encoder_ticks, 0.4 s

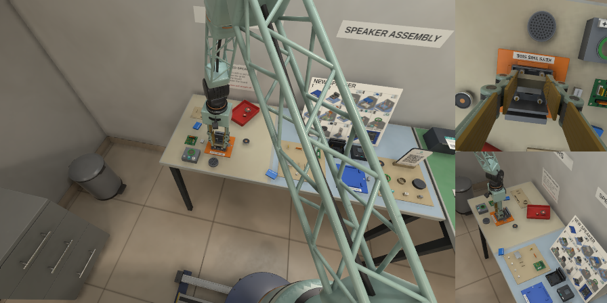R joints -33 58 101 0 20 33, 689 422 54, 0 0 -100, -1 100 0, 49. Torso joints 282. Base. Camera 51 227 901, 57 13 -81, 23 -97 0
1676,2707,3203,2044,2281,2420,49,282,0,0,2048

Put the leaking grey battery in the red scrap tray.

1676,2680,3209,2044,2302,2420,43,282,0,0,2048
